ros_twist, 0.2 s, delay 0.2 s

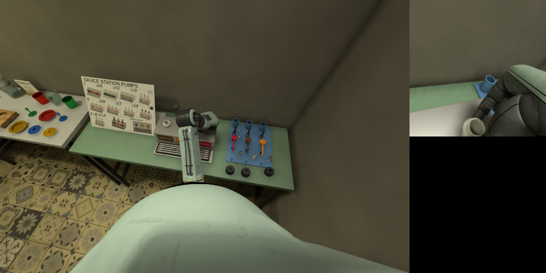R 627 -86 137, 17 7 -98, 44 -90 1, 18, tips 19 30 148, 20 80 150, 8 54 76, -14 52 68. Base. Head -8 56. Camera 100 -10 845, 55 -8 -83, -14 -99 0

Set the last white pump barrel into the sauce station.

twist: {linear: {x: 0.000, y: 0.000, z: 0.000}, angular: {x: 0.00, y: 0.00, z: 0.00}}
gripper: {position: 0.017}
thumb: {thumb_x: -0.005, thumb_y: -0.035, thumb_z: 0.005}
index: {index_x: -0.005, index_y: 0.036, index_z: 0.005}
middle: {middle_x: 0.000, middle_y: 0.000, middle_z: 0.000}
ring: {ring_x: 0.000, ring_y: 0.000, ring_z: 0.000}
cmd_vel: {linear: {x: 0.000, y: 0.000}, angular: {z: 0.00}}
head: {pan: 0.00, tilt: 0.00}
